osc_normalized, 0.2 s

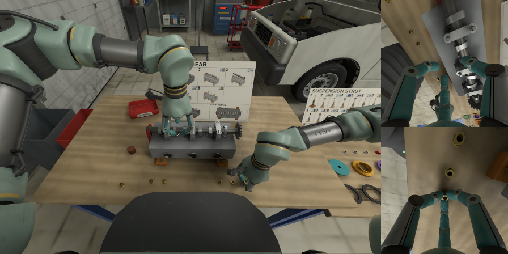R 318 -215 868, 0 0 -100, 95 -31 0, 8, tips 0 -11 147, 12 6 146, -11 6 147. L 429 41 1043, -1 2 -100, 99 12 -1, 41, tips 0 45 147, 17 -10 146, -18 -10 147. Base. Head 0 48. Camera 105 -1 1418, 67 0 -74, 0 -100 0

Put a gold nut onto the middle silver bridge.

[0.013, 0.023, 0.139, -0.007, 0.001, 0.021, 1.00, 0.000, 0.012, -0.004, -0.014, -0.007, -0.007, 0.012, -0.007, -0.006, -0.085, 0.161, -0.026, -0.002, -0.003, 0.143, 0.52, 0.000, -0.050, 0.000, 0.000, 0.000, 0.000, 0.000, 0.000, 0.000, 0.000, 0.000, 0.000, 0.000, 0.000]
